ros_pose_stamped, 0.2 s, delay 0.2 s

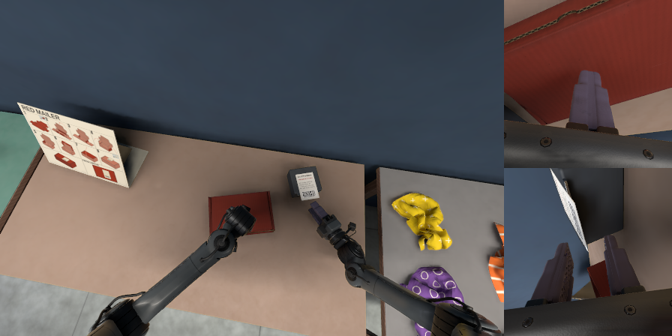R 398 -249 83, 83 47 -30, -31 -4 -95, 36. L 352 40 133, 20 3 -98, 42 90 11, 0. Base. Head 0 69. Camera 216 0 996, 36 0 -93, 0 -100 0
right_pose: {position: {x: 0.3982, y: -0.2489, z: 0.0831}, orientation: {x: -0.670, y: 0.447, z: -0.270, w: 0.528}}
right_gripper: {position: 0.0356}
left_pose: {position: {x: 0.3517, y: 0.0401, z: 0.1333}, orientation: {x: 0.218, y: 0.971, z: 0.037, w: 0.094}}
left_gripper: {position: 0.0000}
base: {forward: 0.0000, left: 0.0000, turn_left: 0.000}
head: {pan: 0.001, tilt: 1.200}

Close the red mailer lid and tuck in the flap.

right_pose: {position: {x: 0.4163, y: -0.2496, z: 0.0817}, orientation: {x: -0.672, y: 0.438, z: -0.275, w: 0.529}}
left_pose: {position: {x: 0.3284, y: 0.0391, z: 0.0980}, orientation: {x: 0.090, y: 0.996, z: 0.000, w: 0.004}}
